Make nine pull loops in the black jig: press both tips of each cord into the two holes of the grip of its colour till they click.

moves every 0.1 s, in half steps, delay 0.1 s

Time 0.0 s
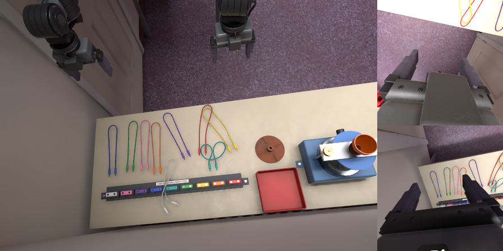C568 R409651351500600500600500509094e412605441 L516663366500600500400500491094e533606455

hold
B501504505
B503514518
B505528534
B507541549
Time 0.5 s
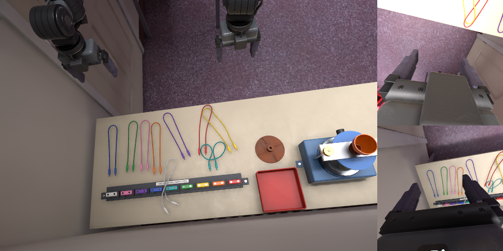C568 R421651347500600500599500514094e420605437 L526663368500600500401500486094e540606458

B508550560
B509554565
B509554565
B508550561
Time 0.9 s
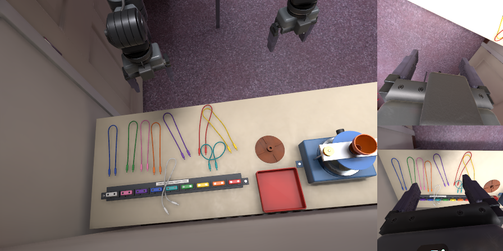C568 R477651338500600500594500535094e451605427 L575663381500600500406500465094e565606470

B507543552
B505531538
B503517521
hold
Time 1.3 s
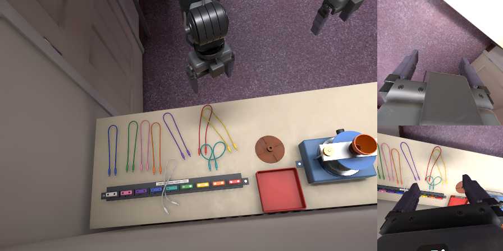C568 R503651339500600500590500544094e472605423 L596663391500600500410500456094e579606480

hold
hold
hold
hold
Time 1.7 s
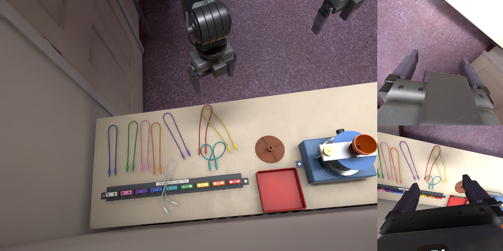C568 R501651338500600500590500544094e472605424 L595663391500600500410500456094e579606480

hold
hold
R499498498
R497496490496496502500
R496492480493490504500
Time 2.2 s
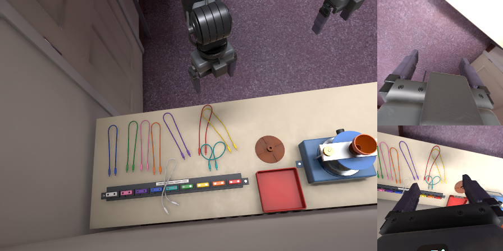C568 R501651338500600500590500544094e471605423 L595663391500600500410500456094e579606480

R493486470489486504500
R492482461485482506500
R489476451481476511500
R487470443477472513500
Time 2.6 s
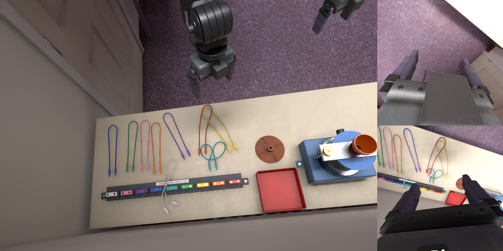C568 R499647329495599488582511556094e467604419 L595663391500600500410500456094e579606480

R487464434475468514500
R486458430475462516500
R487452427472456520500
R489448426471454523500
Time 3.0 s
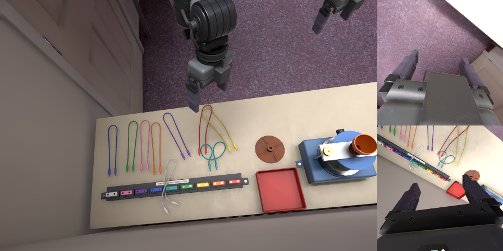C568 R496639316490595469564530571094e458601410 L595663391500600500410500456094e579606480

R489446426472452527500
R489442426471448530500e441466455
R486442430473444533500e438462459
R486444437476442539500e436456458
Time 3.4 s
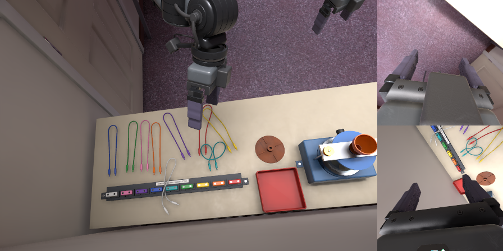C568 R494626300487583445525556579094e445593400 L595663391500600500410500456094e579606480

R484448442478442542500e431448458
R481454449479440546500e430442461
R474460457483440548500e428434464
R468464463487442551500
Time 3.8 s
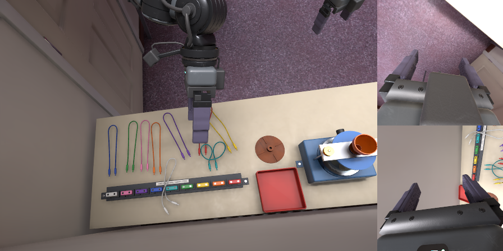C568 R489615287492567426462567564094e430580391 L595663391500600500410500456094e579606480

R462468468488444552500e432420471
R457472476491446553500e435414477
R454472482494448551500e439410481
R451468486495454549500e443402484
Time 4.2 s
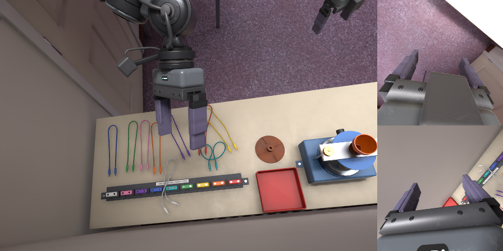C568 R480608281499559419418545534094e415562385 L595663391500600500410500456094e579606480

R450468491494462542500e450406491
R447470495496470534500e456414499
R447474499497476527500e463428507
R440476503496480523500e465434515
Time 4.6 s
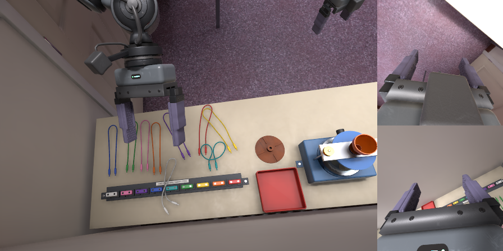C568 R470602279503556417403523512094e406543385 L595663391500600500410500456094e579606480

R432484510498484522500e466438521
R426490516501488518500e467446527
R424496519502492515500e466454533
R420502526503494514500e468460534
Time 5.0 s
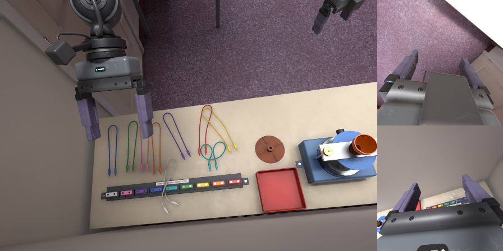C568 R453599282503556417400507500094e398531391 L595663391500600500410500456094e579605480

R422506529504494511500e469466540
R426508532505496509500
R432514538506498506500
R439516538506498503500e477486540 Le500500500
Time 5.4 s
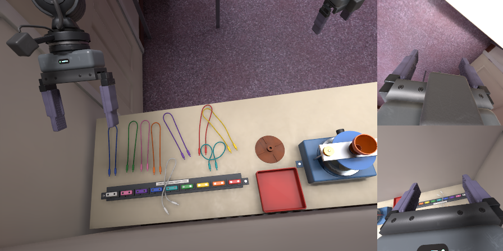C568 R438600289502559419400500497094e392524399 L595663391500600500410500456094e579606480

R445518537505500502500e480492543
R450518537504500500500e481494540
R459522537507500501500e486496537
R469518531e487500530
